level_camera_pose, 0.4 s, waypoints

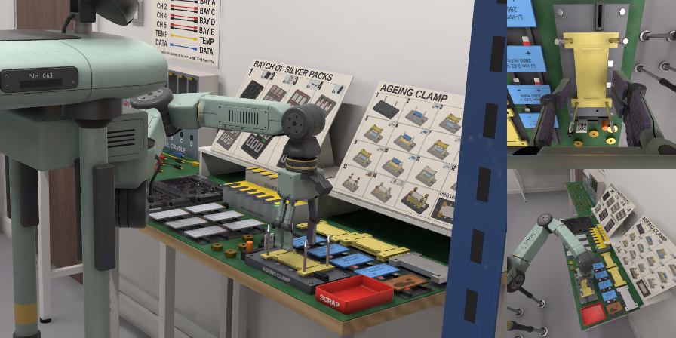R 113 546 1666, 0 100 0, -80 0 -60, 60. Base. Camera 1424, 1 23 97, 100 -4 0
R528637666500600500420500440060 B500500500

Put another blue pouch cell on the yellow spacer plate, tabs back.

R531620683500600500401500489056
